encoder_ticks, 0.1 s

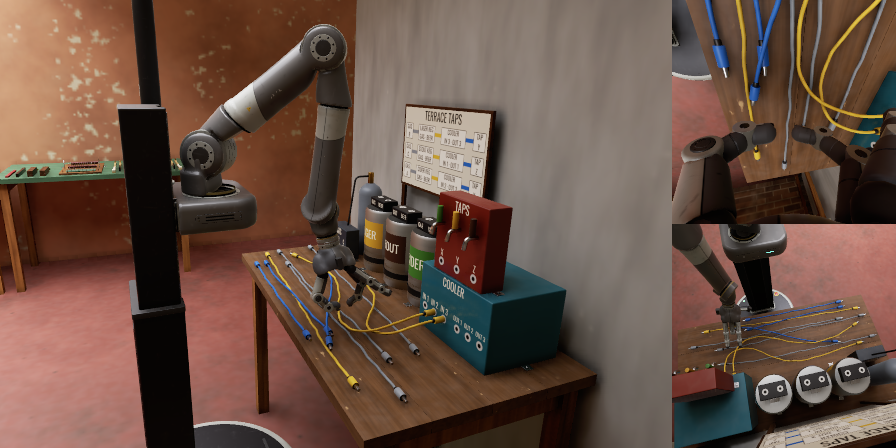R joints 29 44 2 143 22 -26 -32, 368 -179 115, 19 -18 -97, 98 -5 20, 18, tips 0 -22 158, 30 125 157, 0 20 160, -30 122 160. Torso joints 899. Base. Camera -150 -1258 696, 40 87 -28, 91 -41 2
2378,2544,2073,3680,2298,1756,1682,18,0,-22,158,30,125,157,0,20,160,-30,122,160,899,0,0,2048

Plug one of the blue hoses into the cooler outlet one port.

2240,2565,2020,3675,2469,1789,1726,18,0,-22,158,30,125,157,0,20,160,-30,126,155,899,0,0,2048
